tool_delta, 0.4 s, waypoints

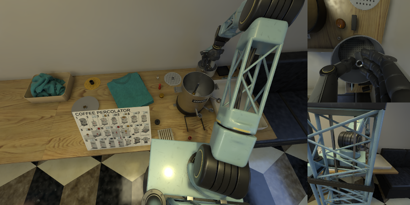R 423 772 790, 0 100 5, -9 -5 99, 17, tips 0 -20 175, 30 14 177, 0 20 180, -30 13 177. Base. Camera 926, 0 86 51, 100 0 0

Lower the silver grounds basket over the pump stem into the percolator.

R503493496501500500485t500506498i500499500m500491497r500499500
